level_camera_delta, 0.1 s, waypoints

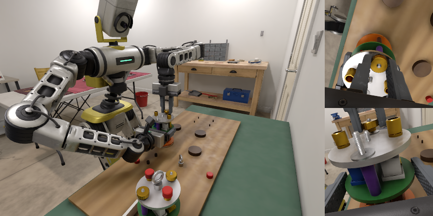R -7 338 635, 46 9 88, 89 0 -46, 94. L 13 271 669, 0 100 0, 92 0 -40, 24. Base. Camera 424, -1 36 93, 100 2 0

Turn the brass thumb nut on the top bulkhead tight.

R500500499499500500490 L500500500500488500476 B500500501
